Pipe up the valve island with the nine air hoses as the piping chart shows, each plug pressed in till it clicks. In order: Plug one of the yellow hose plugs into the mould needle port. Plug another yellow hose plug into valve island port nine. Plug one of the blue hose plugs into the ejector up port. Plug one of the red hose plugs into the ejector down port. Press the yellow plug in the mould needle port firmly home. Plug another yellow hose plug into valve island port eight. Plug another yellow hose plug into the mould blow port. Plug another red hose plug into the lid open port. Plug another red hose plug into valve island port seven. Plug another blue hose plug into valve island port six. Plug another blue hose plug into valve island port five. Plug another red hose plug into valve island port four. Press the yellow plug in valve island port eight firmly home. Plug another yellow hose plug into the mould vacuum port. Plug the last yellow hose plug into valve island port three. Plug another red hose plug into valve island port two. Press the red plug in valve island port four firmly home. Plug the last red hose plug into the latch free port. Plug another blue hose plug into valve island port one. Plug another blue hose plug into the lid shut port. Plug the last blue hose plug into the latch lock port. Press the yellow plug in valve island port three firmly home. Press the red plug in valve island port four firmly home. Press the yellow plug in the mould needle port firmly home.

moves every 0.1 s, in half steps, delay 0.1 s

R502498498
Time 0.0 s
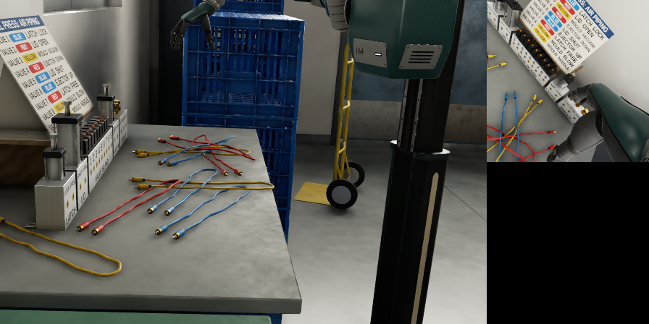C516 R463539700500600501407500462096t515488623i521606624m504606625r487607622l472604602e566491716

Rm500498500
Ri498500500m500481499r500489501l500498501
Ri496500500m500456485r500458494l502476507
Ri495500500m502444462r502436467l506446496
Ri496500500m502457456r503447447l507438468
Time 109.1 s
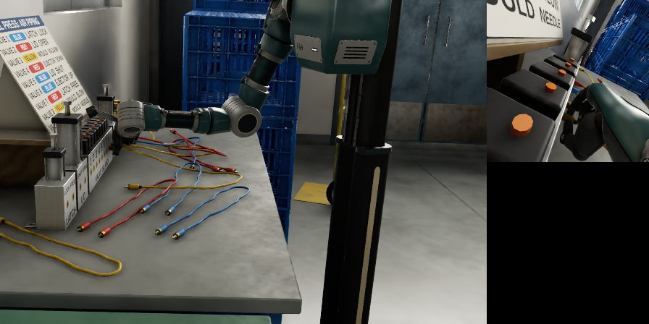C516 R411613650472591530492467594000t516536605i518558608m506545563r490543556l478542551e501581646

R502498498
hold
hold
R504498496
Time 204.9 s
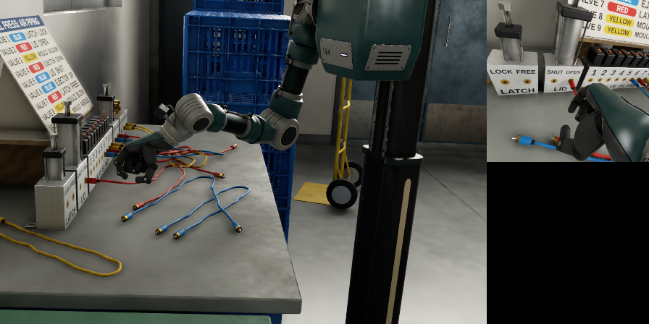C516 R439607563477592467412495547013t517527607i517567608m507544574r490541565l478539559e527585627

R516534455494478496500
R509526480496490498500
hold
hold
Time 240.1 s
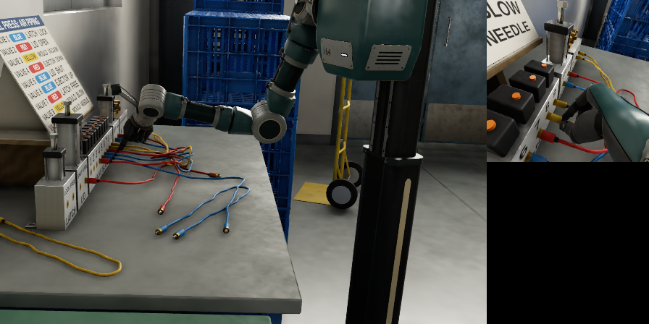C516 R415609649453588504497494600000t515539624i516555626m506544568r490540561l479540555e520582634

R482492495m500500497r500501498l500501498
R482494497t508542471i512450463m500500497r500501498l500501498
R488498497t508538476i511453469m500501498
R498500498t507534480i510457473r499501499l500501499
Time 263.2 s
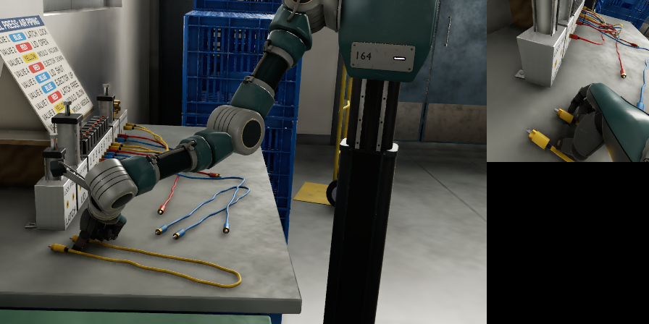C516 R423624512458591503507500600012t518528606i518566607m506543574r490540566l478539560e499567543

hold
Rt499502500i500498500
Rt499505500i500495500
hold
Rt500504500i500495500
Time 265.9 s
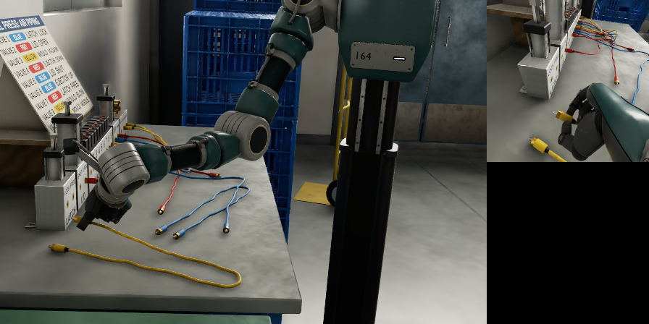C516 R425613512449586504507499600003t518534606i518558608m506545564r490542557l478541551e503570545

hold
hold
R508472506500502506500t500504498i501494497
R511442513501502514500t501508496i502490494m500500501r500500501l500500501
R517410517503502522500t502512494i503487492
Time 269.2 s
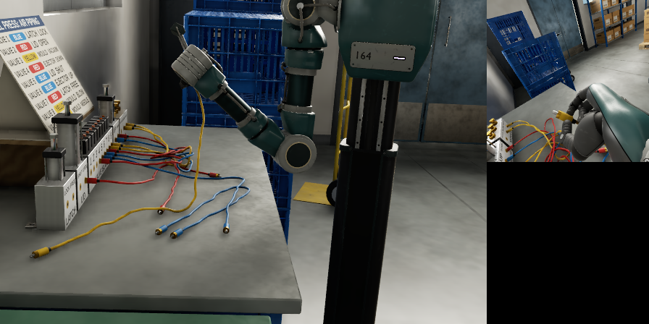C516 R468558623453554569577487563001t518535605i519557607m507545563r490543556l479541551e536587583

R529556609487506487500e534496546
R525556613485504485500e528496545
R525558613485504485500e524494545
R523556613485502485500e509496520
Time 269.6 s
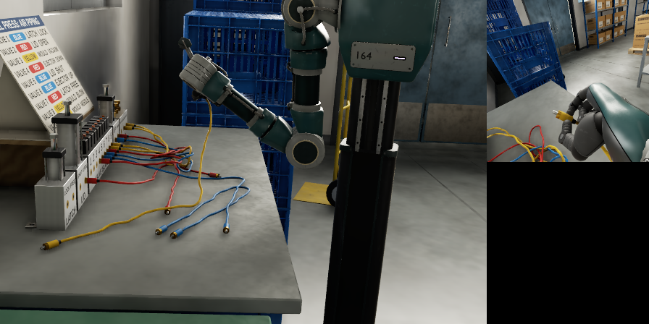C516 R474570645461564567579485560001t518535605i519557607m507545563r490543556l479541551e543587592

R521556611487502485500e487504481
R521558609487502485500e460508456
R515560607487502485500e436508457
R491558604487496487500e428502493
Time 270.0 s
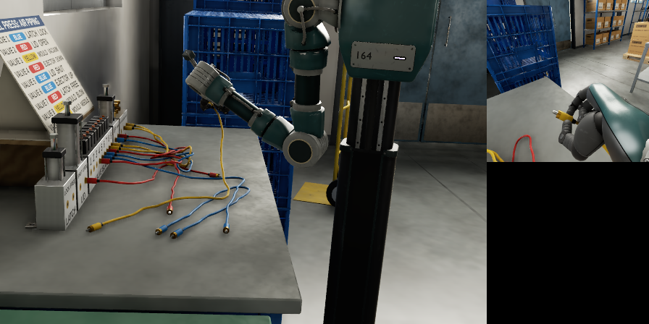C516 R479580666469572562578483560001t518535605i519557607m507545563r490543556l479541551e542587592

R461554598489490487500e434496535
R428546585492482490500e441490561
R405540568494478492500e443484567
R389534555496474492500
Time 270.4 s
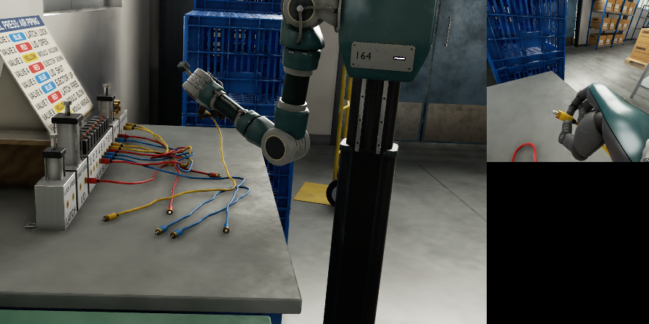C516 R473592688473580553574481565001t518535605i519557607m507545563r490543556l479541551e530586596

R383532551498472492500
R383532551498472492500e442468573
R383532551498470494500e442462575
R384530547500464490500e443458569
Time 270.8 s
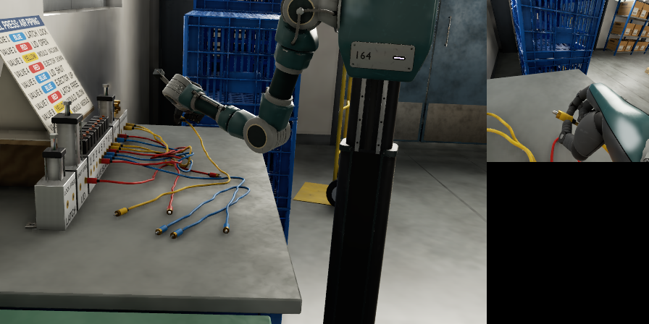C516 R451599700469583546560479577001t518535605i519557607m507545563r490543556l479541551e518582610

R384528537505454486500e449456560
R401524515511442480500t504524484i506476480
R422518496519434479500
R443516483521434481500
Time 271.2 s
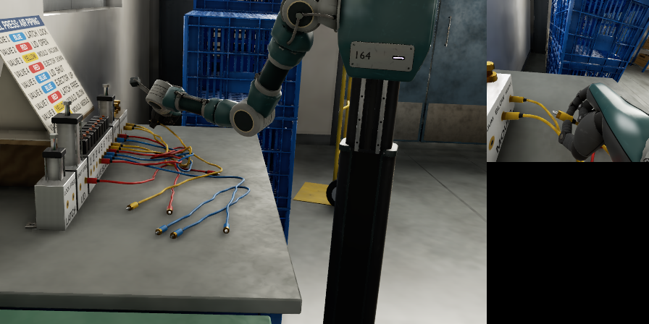C516 R429605708465585539534472590001t518535605i519557607m507545563r490543556l479541551e510574622

R453518480521442485500
R461528482516458491500
R467536484510474494500
R478526489
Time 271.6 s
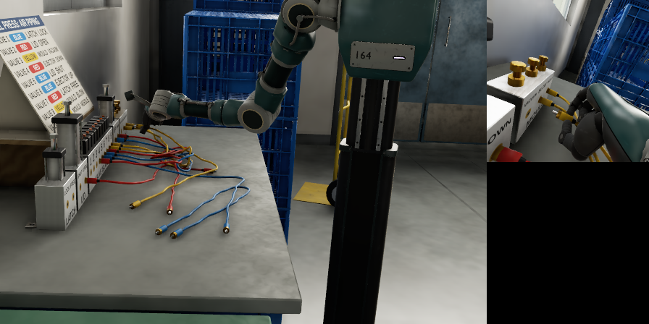C516 R420608706461585537498460591001t518535605i519557607m507545563r490543556l479541551e515573627

Rt503521488i505479483m500500499r500500499l500501500
Rt502517491i504482486m500501498r499501498l500501499
Rt502513494i503485490
Rt502510496i503488492
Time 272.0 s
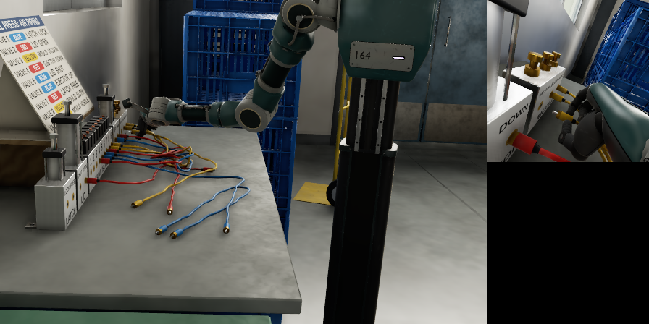C516 R416613705460584536490457590001t518535605i519557607m507545562r490543556l478542550e513572627

Rm500499500
hold
R500498494t502512494m500499501r500500501l500500501
hold
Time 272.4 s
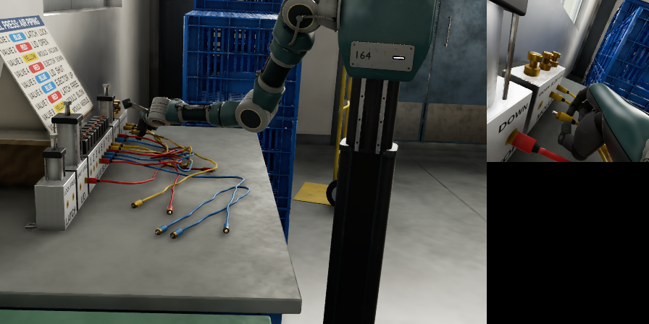C516 R417613705460584536490457590002t518534606i518557607m507545561r489544555l478542550e513572627

hold
R500498498
hold
hold
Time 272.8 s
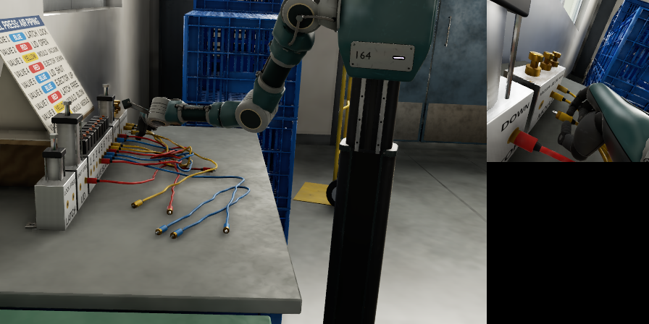C516 R416613704460584536490457590002t518534606i519557607m507545562r489544556l478542551e513572627

hold
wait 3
R492496498502500498500
R482496497504502498500
R474494497502504498500
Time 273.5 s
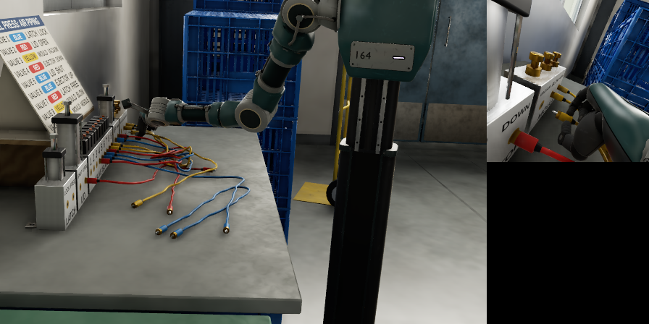C516 R416613704460584536490457590002t518534606i519557607m507545562r489544556l478542551e512572627

R478496497502502498500
R482494497
R488498495
R488496495
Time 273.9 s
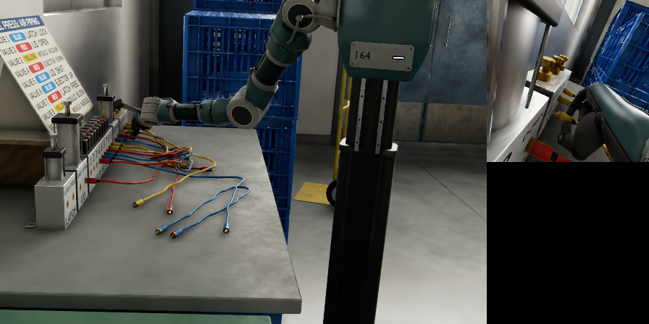C516 R411612704462584538491455589002t519534606i519557607m507545562r489544556l478542551e507570627

R490498494t501513494i503487491m500500501
R490496494500500500500
Rt502516492i503485489
Rt503519490i504483487
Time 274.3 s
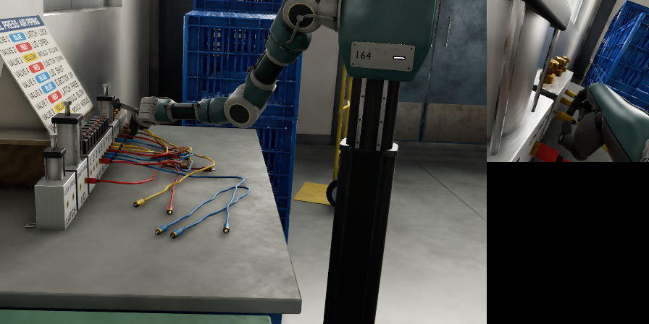C516 R410612704462584538491456589002t518534606i519557607m507545563r489544556l478542551e505569627

Rt504521488i505480485
Rt504523485i505478482
Rt504525483i506477480
hold
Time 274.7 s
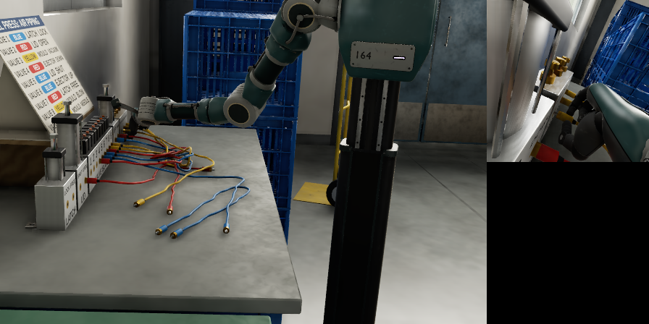C516 R410612704462584538492456589001t518535606i519557607m507545563r489544556l478542551e505569627

Rt504525484
R490496492i506476480
R484494489
R481494487
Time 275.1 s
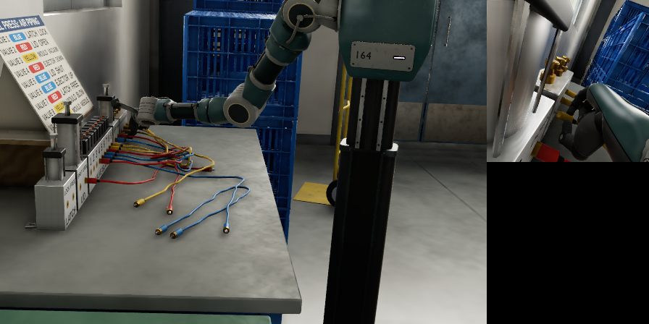C516 R410612704462584538492456589001t518535605i519557607m507545563r489544556l478542551e504569626

R477492487
R475492487
R475492489
R477494489t505524483i506476481
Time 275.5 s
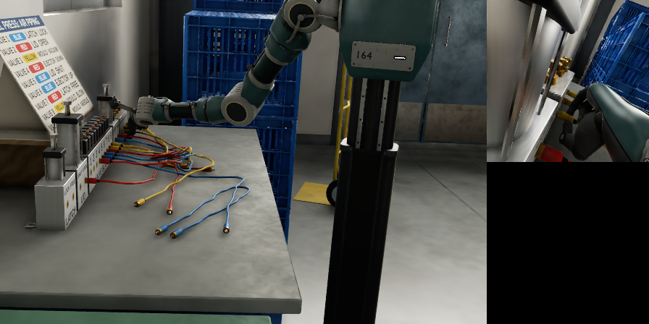C516 R409612704463585539492456589000t517536605i518557607m507545563r489544556l478542551e502568626

hold
R494496494
R500496496
R500496496
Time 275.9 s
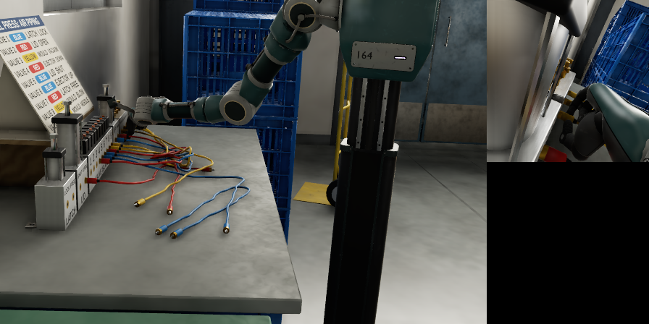C516 R408612704463584538492456589000t517536605i518558608m507545563r489544556l478542551e502568626

hold
hold
hold
hold
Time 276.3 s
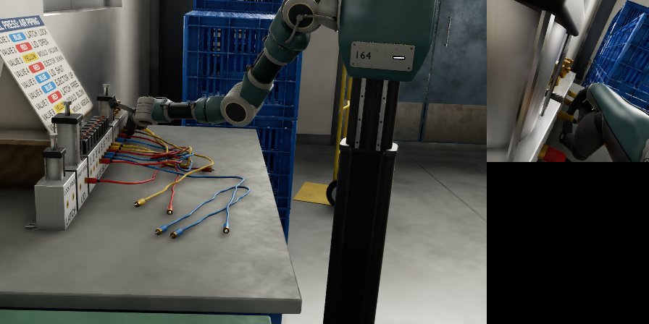C516 R408612704462584538492456589000t517536605i518558608m507545563r489544556l478542551e503568626

Rt504524484i506476481
R498494492t502512493i503487492
Rt500499500i500499500
Ri500501500
R500490492t500498500i500501500
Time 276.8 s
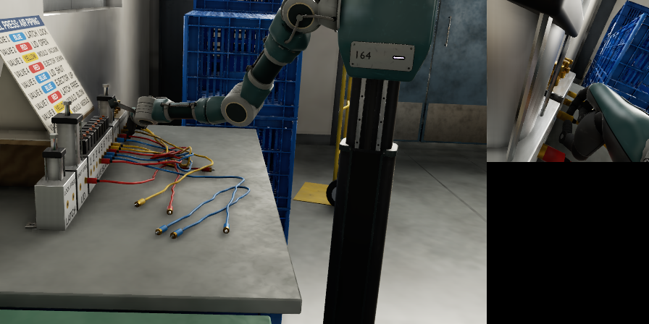C516 R408612704462584538491456589001t517535605i518558608m507545563r489544556l478542551e503568626

R513476485t500498500i500501499
R527460473500498500500t500496500i500502499
R541456446496492502500t500494500i499507499m500499505r500500503l501498503
R546460416492482502500t500495501i499506500m500498507r500498505l500499503
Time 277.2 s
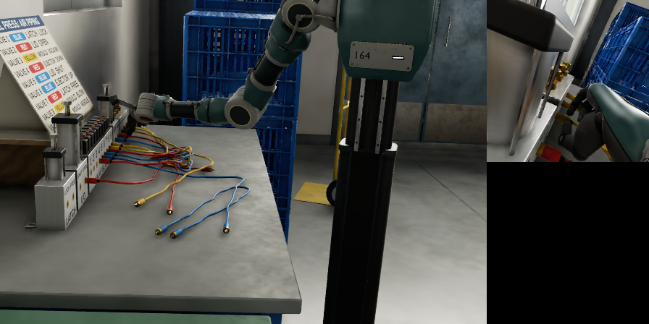C516 R410608701462584538491456589005t517533605i518560608m507545563r489544556l478542551e507571625

R545476390488474501500m500498508r500497507l500498504e593536482
R540490378486468503500m500500506r500498504l501498505e593528484
R536500374486466503500m500501504r500500502e587520486
R536502374486466503500m500501503r500500502l501499504e583512486
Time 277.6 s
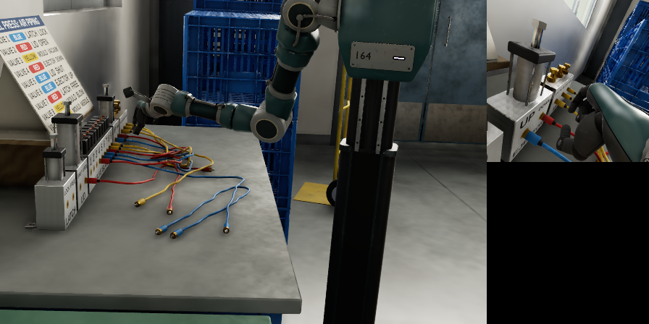C516 R418603681456586526478462590012t517528606i517566608m507543571r490541562l478540555e525578621

R536502372484466501500
R536502372484466499500r500500502
R534502371484464499500r500500502e567486519
R532502371484464499500e563464559
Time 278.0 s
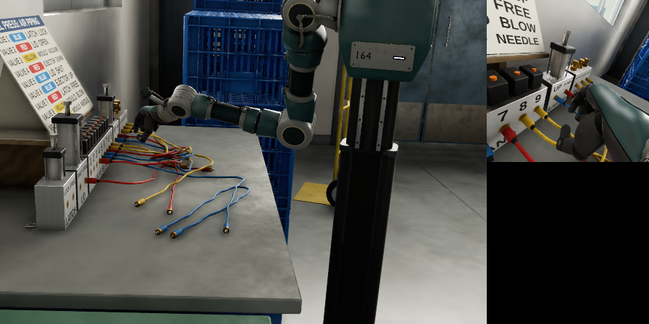C516 R425603655451587506458470586012t517528606i517566608m507544574r490541564l478539559e541580618

R534504373484466499500r500499501e550446586
R536506374484466497500e532436594
R536510372484466495500e512432595
R534510371482466495500e490434586
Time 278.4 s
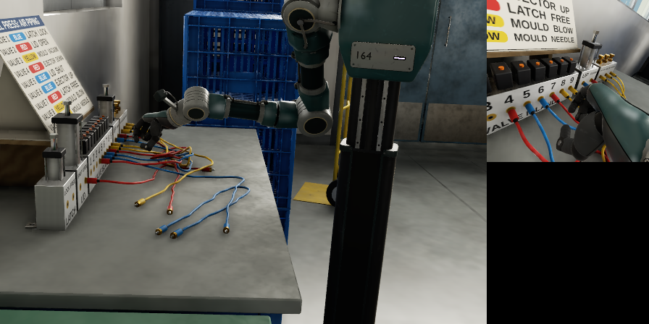C516 R431604629453587486439479576013t517528606i517566608m507544574r490540566l478539559e552572630

R536514372484468493500e483456555
R536512372484468493500e485482523
R536512372484468493500e486500505
R534510375486468493500e480506499
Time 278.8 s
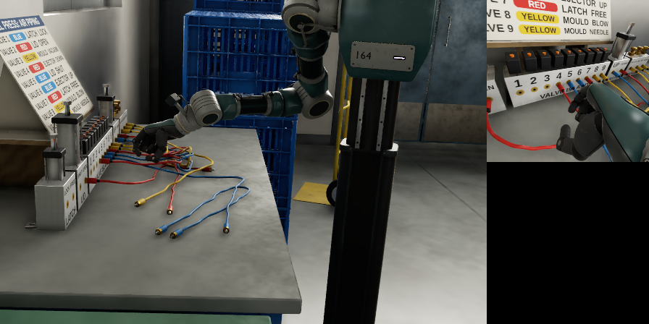C516 R439606603461586468423489563013t517528606i517566608m507544574r490540566l478539559e551564641

R529512387488470493500e476508497
R525516403490474494500e474510493
R519526431492482494500e480510491
R514532457496490496500e488510489
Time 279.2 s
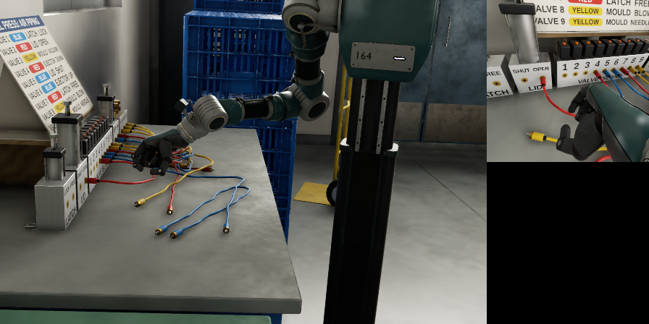C516 R445608580473584454412497547013t517528607i517566608m507544574r490540566l478539559e548566640

R507524478498496498500e494506494
Re496502498
hold
hold
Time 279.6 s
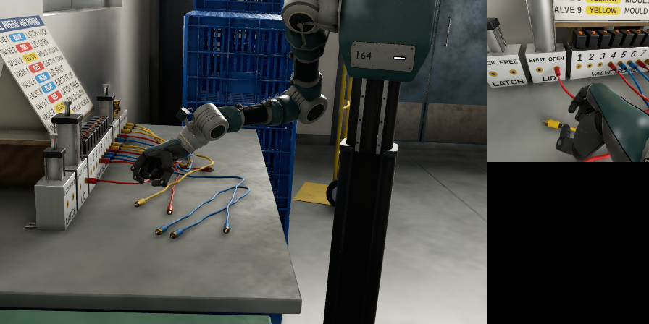C516 R447613574476584451410500543013t517528606i517566608m507544574r490540566l478539559e547567638

hold
hold
R502500500
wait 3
R495514486500496500500e478498507
R489528475500490500500e455496512
R485538469500490500500e445494513
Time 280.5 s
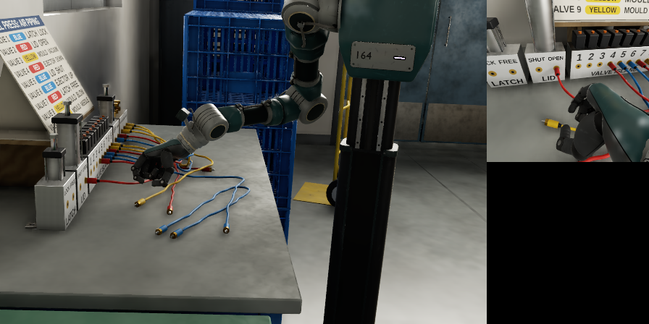C516 R446614574477584451409500542013t517528606i517566608m507544574r490540566l478539559e546567639

R489540473500492500500e449494510
R495538480e460494506
R498532490e470494507
R500518496
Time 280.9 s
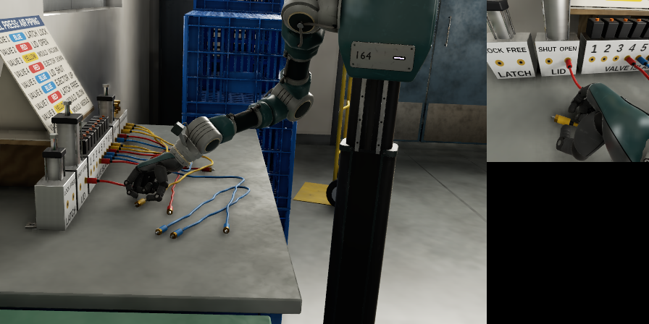C516 R444622569480584449407500537013t517528606i517566608m507544574r490540566l478539559e537566641

hold
hold
hold
Rt500503500i500497500
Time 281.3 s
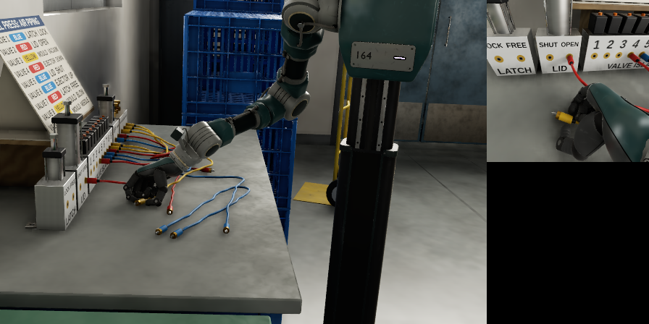C516 R444624569480584449407500537012t517528606i517566608m507544574r490540566l478539559e535566641

Rt500505500i501495500
hold
Ri501495500
Ri500495500
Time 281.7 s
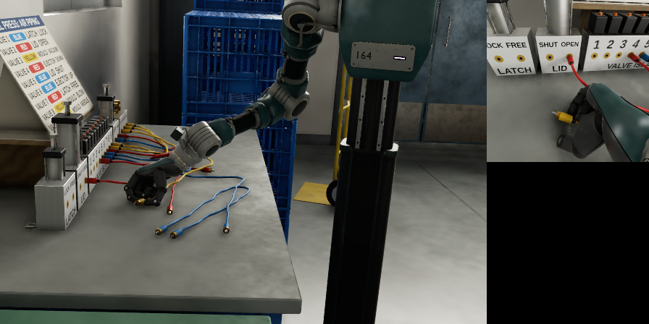C516 R444624569480584449407500537007t518532606i518562608m507544574r490540566l478539559e534566641

Ri500495500
Ri499500500
Rt500502498i501496498m500500499
Rt501507496i502492496m500500497r500500497l501501498
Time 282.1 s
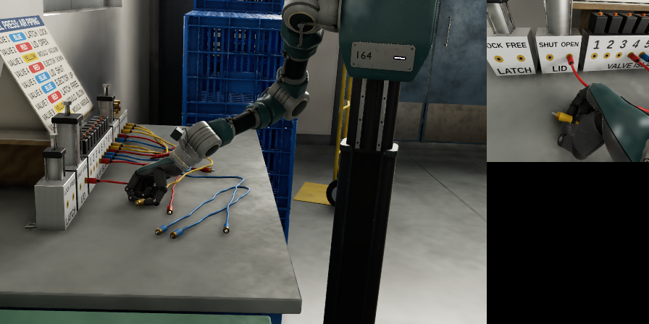C516 R444624569480584449407500537004t518532606i518559608m507544574r490540566l478539559e534566641

Rt501510495i502489495
Rm500500497l501501497
R502494498m500500497r500500497
R504482500498500500500t501510496m500500497l500500498
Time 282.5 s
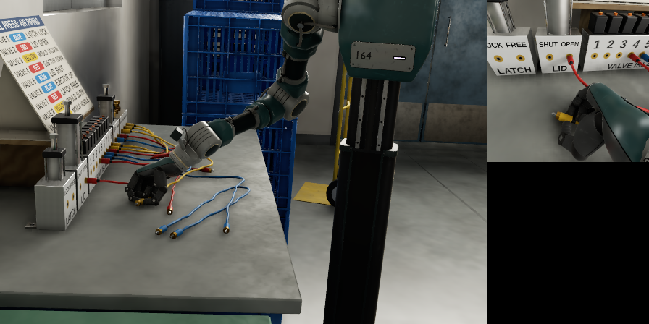C516 R444624569480584450407500537002t518534605i519557607m507544571r490540563l479540557e534566641

R504462502490500504500t501508497i502492496m500500497r500500497l500500498
R504446506484500507500t500505498i501494497m500500497r500500497l500500498
R504438506480500509500t500504498i501495498m500500497l500501498e519474527
R504442506480500509500m500500497r500501497l500501498
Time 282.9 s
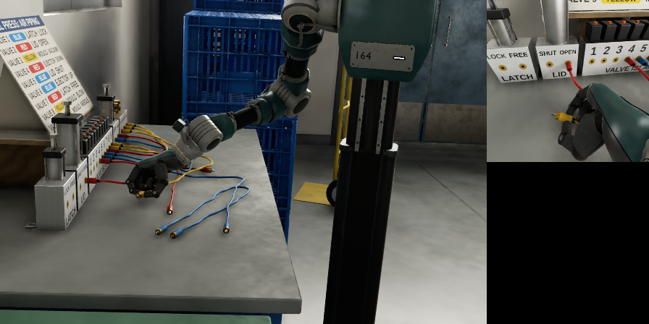C516 R444618569478581445407500537002t518534606i519557608m507544567r490540560l479540554e537563644

R502464502m500500497l500501498
R502486500t500504498m500501498l500501498
hold
Rm500501499r500501499
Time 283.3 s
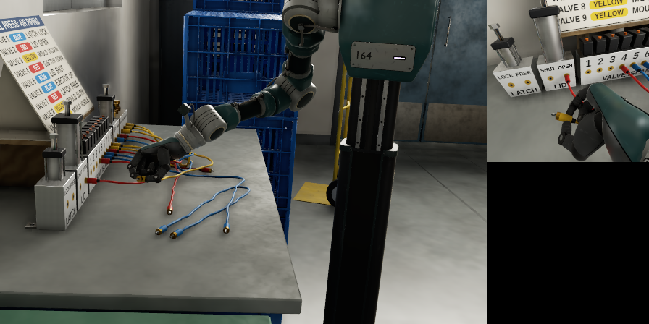C516 R444609570475574438407500537002t518534606i519558608m507544564r490541557l478541552e539560647

hold
hold
hold
R502500496
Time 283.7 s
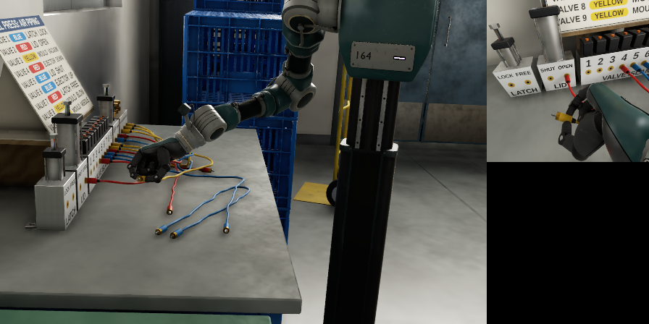C516 R444609570475574438407500537003t517534606i519558608m507545563r490542557l478542551e539560647

hold
hold
hold
hold
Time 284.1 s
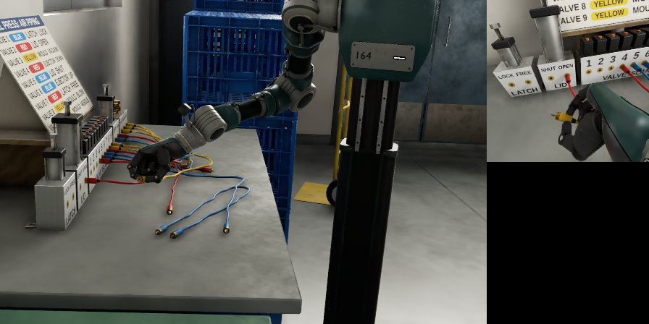C516 R444609570475574438407500537003t517534606i519558608m507545563r490542556l478542551e539560647

R500486510502510502500t501505497i501493496m500500501r500501500
R497474526506524506500t501510495i502489494l501500501
R494474546514546509500t502513493i503486491e561548443
R491486562520564511500t502515493i503485491e547554430
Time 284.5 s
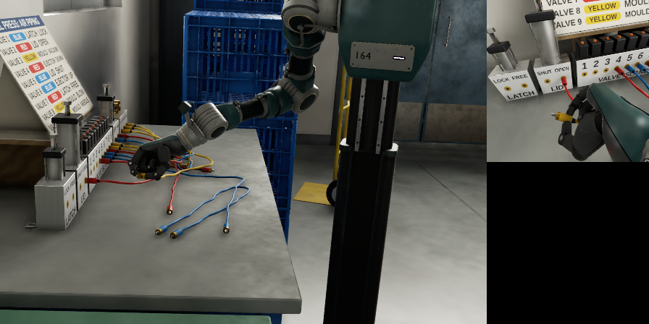C516 R444607572470575441410498543002t518534606i519557608m507545563r490542556l478542551e543562645

R488494574523578511500t502518490i503483489m500500499l500500499e509546442
R486498577528582509500t503520488i504482487e460534464
R484500579528584505500t503523486i505480485e430534467
R480504579528584503500t504525483i505478482r500501499e427544440
